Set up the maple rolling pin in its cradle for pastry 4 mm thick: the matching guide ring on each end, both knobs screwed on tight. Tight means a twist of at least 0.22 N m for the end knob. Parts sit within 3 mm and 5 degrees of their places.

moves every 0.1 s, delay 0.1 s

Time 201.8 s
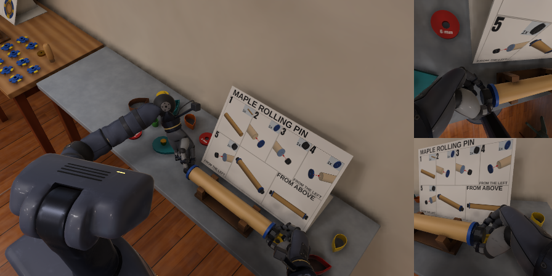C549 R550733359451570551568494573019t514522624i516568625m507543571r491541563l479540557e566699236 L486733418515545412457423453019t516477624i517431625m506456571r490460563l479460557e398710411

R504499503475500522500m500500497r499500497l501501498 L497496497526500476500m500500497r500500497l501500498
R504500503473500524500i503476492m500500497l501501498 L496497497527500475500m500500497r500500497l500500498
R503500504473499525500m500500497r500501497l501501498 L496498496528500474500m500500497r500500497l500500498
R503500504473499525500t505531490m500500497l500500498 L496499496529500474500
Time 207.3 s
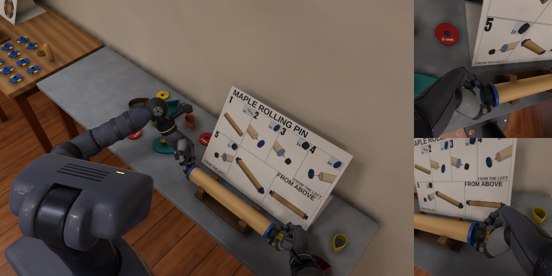C549 R550732359448570548567499574018t515523624i515568625m506544564r490541557l478541552e569696237 L486733418518550415452430448018t516476624i514431625m507455563r490459557l479459552e393709411

R502500502492500507500r500501499l500501499 L498499500510500492500
R502500502489500509500 L498498499514500488500
R502500502488500511500 L498498499516499486500
R502500502487500512500 L498498499516499486500
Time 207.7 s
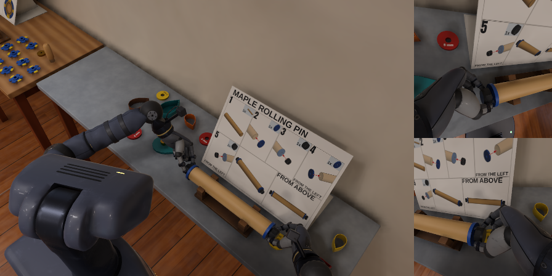C549 R550733359440570540567515573019t514523624i516568624m506545563r490542556l478542551e571695242 L485733417526560424443446438018t516476624i514430625m507455563r490458556l478459551e385709407

R502500502487500512500 L498498499516500486500t503466487r500499499
R502500502488500511500 L498499499515500486500
R501500501490500508500 L498499499511499489500
R501500501493500505500 L499499500507499493500
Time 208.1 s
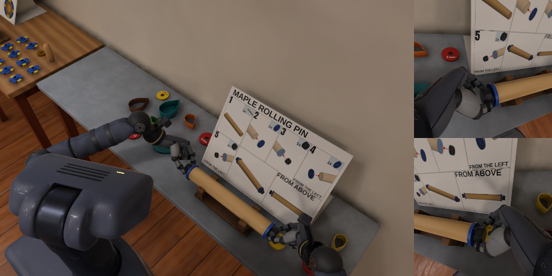C549 R550733359430565528563538568019t513523624i516568624m506545563r490542556l478542551e573695248 L485733417539568438434473430017t518475624i514430626m507455563r490457556l478459551e375708401

Rt508536486r500501499 L500499501504499497500t501468488i507536485
R501499500499499502500
hold
hold
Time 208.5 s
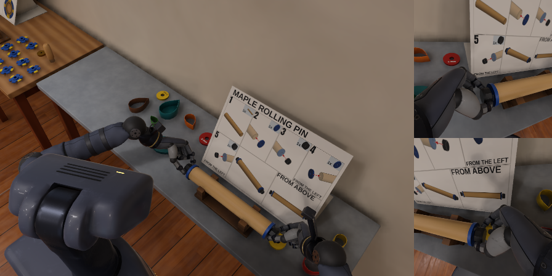C549 R550733359427564526561543567019t513523624i516568624m506545563r490543556l478542551e573695249 L485732417541569441434479428017t518474624i514430626m507455563r490457556l478459551e374708400

R501499500497500502500 L499499500503500497500
R501500501495500504500 L499499500506500495500t500469488
R501500501492500507500 L499500499510499491500e489505485
R501500501491500509500t509537486 L499499499512499489500
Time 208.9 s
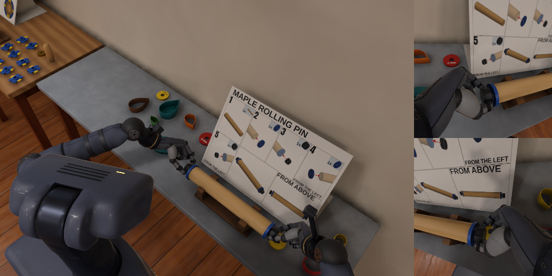C549 R550733359425562523560548565019t513523624i516567624m506545563r490543556l478542551e574695252 L485732417544570445432486428017t518474624i514430626m507455563r490457556l478459551e371709397

R501500501492500508500 L498500499510499490500t499469488i507537484
R501500501494499506500 L499499500508499493500
R501499501496499504500 Lt497469489i506536485
hold
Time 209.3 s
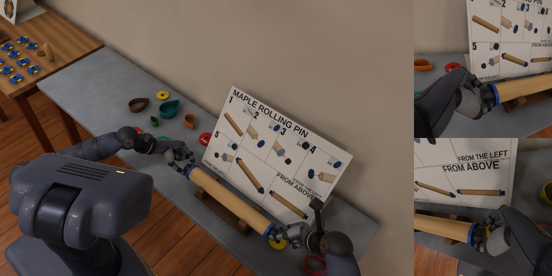C549 R550733360420557517554559560019t513523624i516567624m506545563r490543556l478542551e574696255 L485732417553571454432503427017t519474624i514430626m507455563r490457556l478459551e368710393

R500499500t510537486 L500500500501500499500
Li505537484
hold
hold
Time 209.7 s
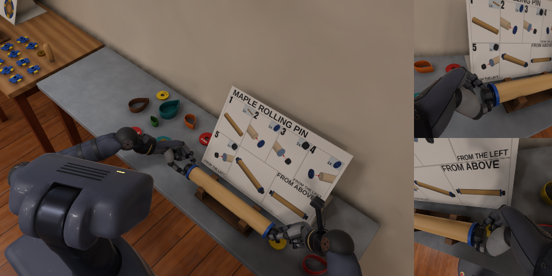C549 R550733360419557517554560559019t513523624i516567624m506545563r490543556l478542551e574696255 L485732417553571454432503427017t518474624i515430626m507455563r490457556l478459551e368710393

R500500500498500502500t511537485i504472489 L500500500502500498500
R501500501497500503500 L499500500504500496500
R501500501495500505500 L499500500506499494500
R501500501493500506500 L499500499508499493500t496469489
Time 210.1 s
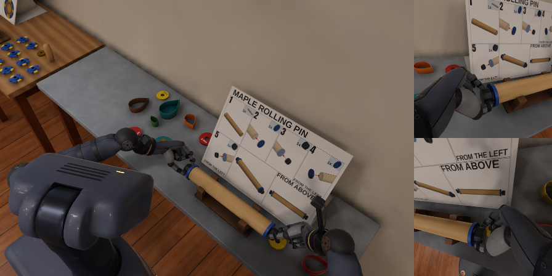C549 R550733360418555516553562558019t513522624i515567624m506545563r490543556l478542551e574696257 L485732417555571456432508427017t518474624i514430626m507455563r490457556l478459551e367711391

R501500501494500505500 L499500500508500493500
R500500501496500504500 L499500500505500495500
L500500500503499497500
hold
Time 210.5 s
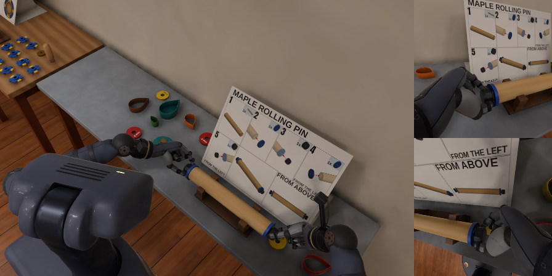C549 R550733360415551513549568554019t513522624i516567624m506545563r490543556l478542551e575696259 L484732417560570461433518428017t518474624i514430626m507455563r490457556l478459551e365712388

hold
Rt509529491i502479493 Lt497477493i505529490
Rt503510498i500493498 Lt498492498i502510498
Rt500499500i500501500 Lt500501500i500499500
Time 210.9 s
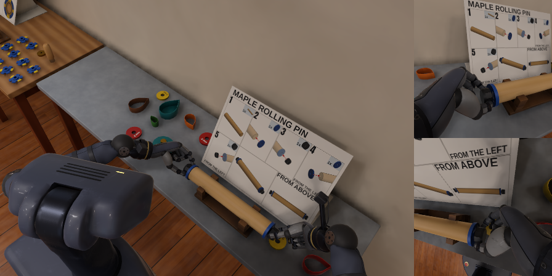C549 R550733360415551513549568554020t512522625i515568624m506545563r490543556l478542551e575696259 L484732417561570462433518428017t519474624i514429626m507455563r490457556l478459551e365712388

Rt501498500i501502500 Lt500502500i500498500
Rt501497500i501503501 L500500500t499503500i500497499
Rt501497499i500504500 Lt499504500i500497500
Rt502488499i500514501m500499505r500498504l501498503 Lt498513500i501490499m500501505r500502504l500500503
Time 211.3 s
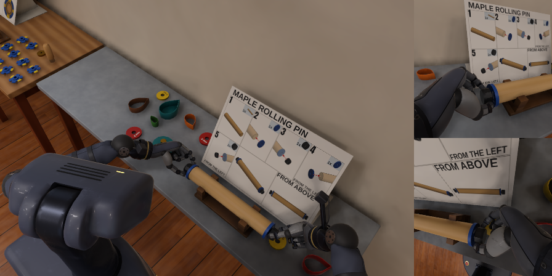C549 R550733360415551512549569553025t513519624i516571625m506545563r490543556l478542551e575696260 L484732417561570463434520428022t518478624i514425625m507455563r490457556l478459551e365712387

Rt502488500i500515501m500498507r500499503l501497504 Lt498515501i501488500m500502507r500501503l500501503
Rt502491500i500510500m500499509r500498507l500499504 Lt498511501i501491500m500502508r500502507l501502506
Rt501497500m500500506r500499504l500499502 Lt498505500m500500506r500501504l500501504
Ri499500500m500501504l500500502 Lm500499504l500500503
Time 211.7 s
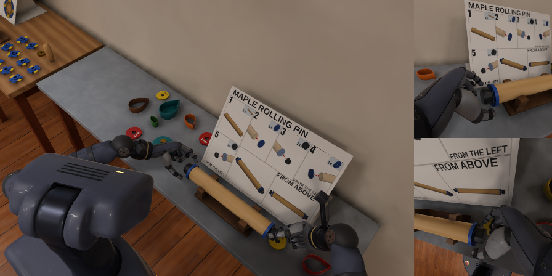C549 R550733360415551512549569553041t515508624i516584625m506543572r490540562l478540555e575696260 L484732417561570463434520428041t516491624i515414626m507457571r490460562l479460556e365712387

Ri499501500r500500502 Lt499500500i500501500r500500502l500500502
R501499499t500501500r500500502l500500502 Lm499500502
R503496496501500500500m500500501r500500502e502494495 L498498502r500500502
R507492493503500499500r500500502l500500502 L495495505499500502500m500500501r500500502l500500501
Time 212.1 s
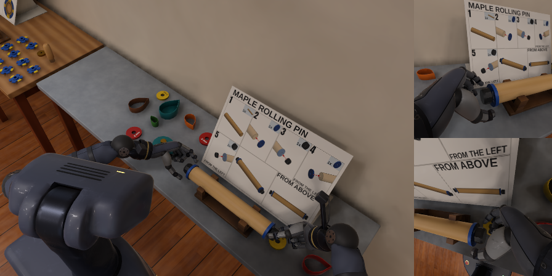C549 R551732359415550512548569554042t515508624i515585625m506544574r490540564l478540557e575695259 L484732418561570463434520428041t515492624i515415626m506457574r490460564l479460558e365712387

R513485486508500496500r500500502 L490491509497500505500
R518478480513501494500 L486486513495500507500r500500502
R521472477517501490500l501500501 L482478517494500509500l501501501
R519469476521502485500 L479471519494500509500
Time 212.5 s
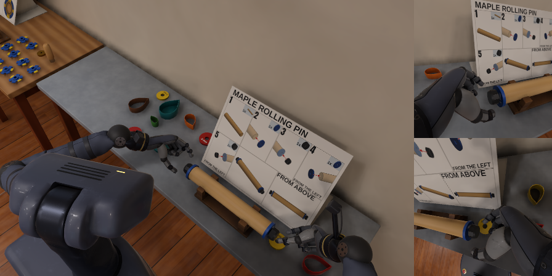C549 R558724352420556522555554564041t515508624i515585625m506544574r490540566l478540559e574689245 L478726423554573458433508427041t515492624i515415626m506457575r490460566l478460559e362703393

R513469479521502480500 L478466518496500507500
R507472482518501478500l500499501 L480466514498500504500
R503475485514500479500 L484470510
R501479488511500481500 L489476508499501501500
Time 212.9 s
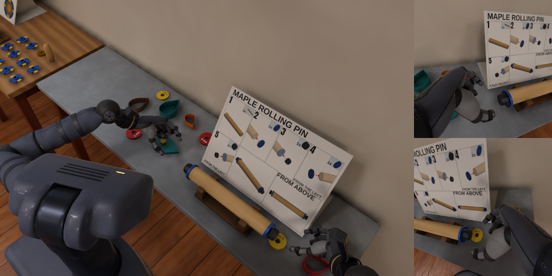C549 R563712345440569540567515573041t515508624i515585625m506544574r490540566l479539560e569677227 L469712429550574455432501426041t515492624i515415626m506457575r490460566l479461560e359693396

R501485491507500486500 L493483505
R501491494503499492500 L496489503500500500500
R501496497501499497500
R500499499501500499500 L500499500
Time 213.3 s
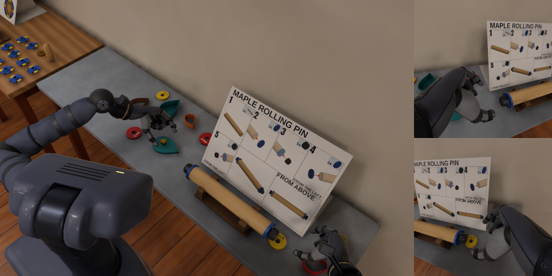C549 R564707342451574545567500574041t515508624i515585625m506544574r490540566l479539560e567672222 L467707431549575455432500427041t515492624i515415626m506457575r490460566l479461560e359692397

R500500500
hold
hold
hold
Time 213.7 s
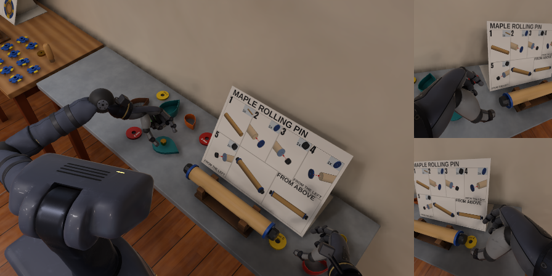C549 R564707342451574545568500574041t515508624i515585625m506544574r490540566l479539560e566672221 L467707431549574455432500427041t515492624i515415626m506457575r490460566l479461560e359692397

hold
hold
hold
hold
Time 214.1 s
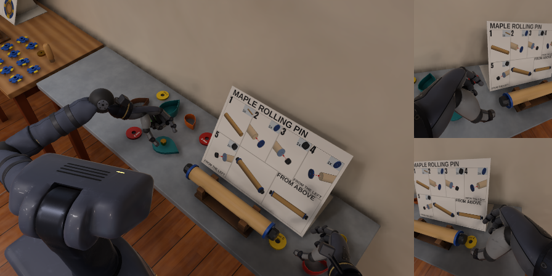C549 R564707342451574545568500574041t515508624i515585625m506544574r490540566l479539560e566672221 L467707431549574455432500427041t515492624i515415626m506457575r490460566l479461560e359692397

hold
hold
hold
hold
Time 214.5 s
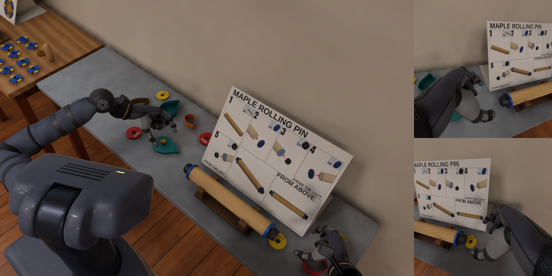C549 R564707342451574545568500574041t515508624i515585625m506544574r490540566l479539560e566672221 L467707431549574455432500427041t515492624i515415626m506457575r490460566l479461560e359692397

done
